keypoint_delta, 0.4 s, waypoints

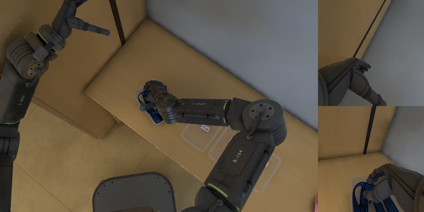R -45 979 301, -43 90 2, 4 0 100, 20, tips 12 23 104, 20 55 105, 5 56 105, -8 34 55, -18 33 50. L -124 528 358, 98 13 13, 6 43 -90, 81, tips 13 10 103, 18 -89 104, 3 -89 105, -11 -90 102, -24 -88 86. Camera 1033, 0 97 25, 100 0 0

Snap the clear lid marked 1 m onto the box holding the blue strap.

R508444494501500494501500507t500497500i500503500m500503500r500500500l501500499 L500500500500500500500500500
